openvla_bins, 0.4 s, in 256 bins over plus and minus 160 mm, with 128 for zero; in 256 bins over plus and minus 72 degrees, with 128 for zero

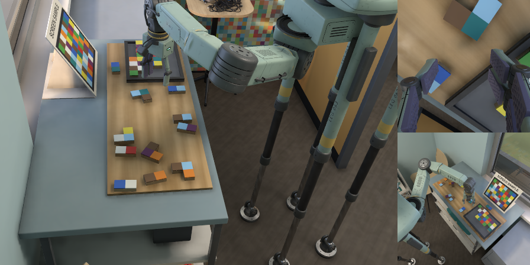R -136 -182 1405, -10 74 67, -80 -46 38, 66. Base. Camera 879, 9 -74 -66

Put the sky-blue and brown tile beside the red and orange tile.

173 179 78 132 88 93 141 128 128 128
